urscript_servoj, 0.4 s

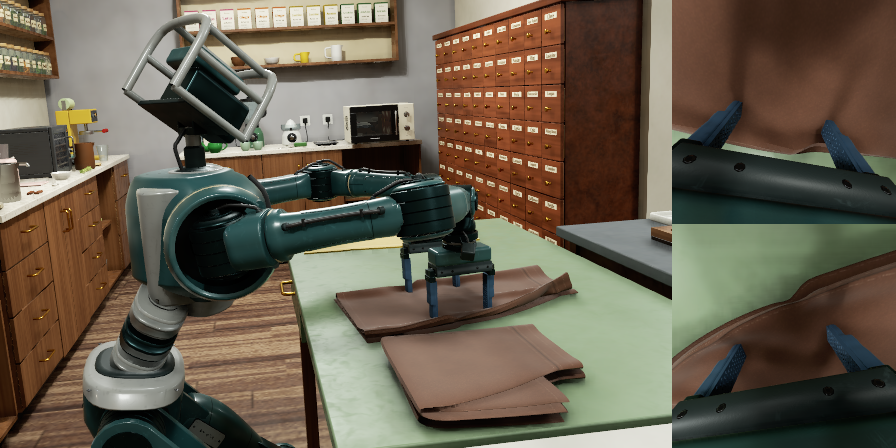R joints 100 27 -102 89 -81 82 -30, 496 -103 818, 1 1 -100, -100 0 -1, 100. L joints 92 26 -92 84 96 -85 -33, 512 81 817, -1 -10 -99, -100 2 1, 98. Torso joints 241. Base. Camera -29 -1303 1238, 23 96 -18, 97 -24 -6
servoj([1.7459, 0.4784, -1.7870, 1.5565, -1.4097, 1.4263, -0.5195]) # right
rq_move(23) # right
servoj([1.6067, 0.4509, -1.5991, 1.4598, 1.6672, -1.4774, -0.5805]) # left
rq_move(27) # left
set_torso([0.241])
set_base([0.000, 0.000, 0.0000])

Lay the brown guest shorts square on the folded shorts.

servoj([1.7459, 0.4861, -1.7897, 1.5566, -1.4110, 1.4302, -0.5261]) # right
servoj([1.6001, 0.4479, -1.6011, 1.4518, 1.6699, -1.4755, -0.5869]) # left
set_base([0.000, 0.000, 0.0002])
